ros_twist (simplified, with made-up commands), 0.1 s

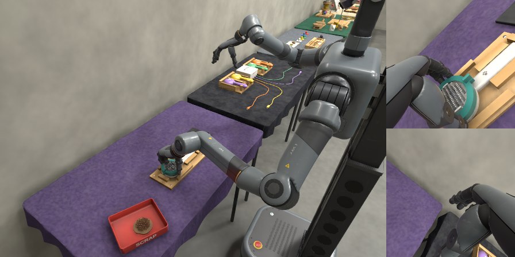R 571 -166 335, 0 0 -100, 100 0 0, 96, tips 17 -13 122, 29 106 123, 6 107 125, -18 107 121. L 546 337 49, 1 0 -100, -98 21 -1, 77, tips 16 0 124, 28 -94 125, 6 -94 125, -14 -43 56. Camera 55 984 825, 42 -70 -58, -85 -53 2

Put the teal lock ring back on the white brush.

right_twist: {linear: {x: 0.000, y: -0.001, z: 0.000}, angular: {x: 0.00, y: 0.00, z: 0.00}}
right_gripper: {position: 0.096}
right_thumb: {thumb_x: 0.000, thumb_y: 0.000, thumb_z: 0.000}
right_index: {index_x: 0.000, index_y: 0.000, index_z: 0.000}
right_middle: {middle_x: 0.000, middle_y: 0.000, middle_z: 0.000}
right_ring: {ring_x: 0.000, ring_y: 0.000, ring_z: 0.000}
left_twist: {linear: {x: 0.003, y: -0.004, z: -0.002}, angular: {x: -0.03, y: -0.01, z: -1.81}}
left_gripper: {position: 0.063}
left_thumb: {thumb_x: 0.000, thumb_y: 0.000, thumb_z: 0.000}
left_index: {index_x: 0.000, index_y: 0.000, index_z: 0.000}
left_middle: {middle_x: 0.000, middle_y: 0.000, middle_z: 0.000}
left_ring: {ring_x: 0.000, ring_y: 0.000, ring_z: 0.000}
